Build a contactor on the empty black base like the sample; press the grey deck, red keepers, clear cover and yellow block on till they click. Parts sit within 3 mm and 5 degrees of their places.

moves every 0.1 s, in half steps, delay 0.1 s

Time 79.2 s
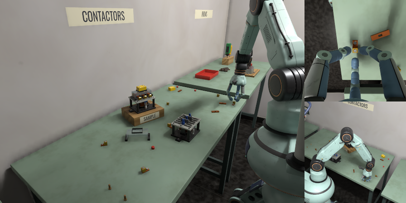C524 R624620521492599489461507592022t500481647i516509647m483509647e619489475

R500520500
hold
R500504500
Rt500505500i495497500m504498500
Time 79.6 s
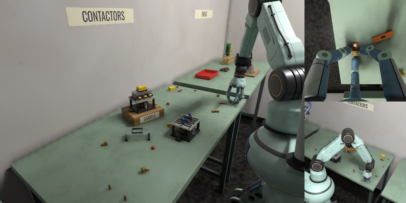C524 R624623521492599489461507592022t500481647i516509647m483509647e619491477

R500500500
Rt500505500i495497500m505498500
Rt500500499i499499500m505498500
Rt500500499i500499499m505497500
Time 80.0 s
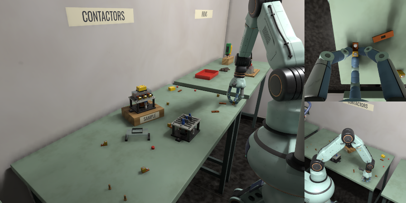C524 R624623521492599489461507592014t500485647i513508648m488507647e619491477

Rm505497500
Rm505497500
Ri497498499m502499499
Rt500505498i493496497m504497497
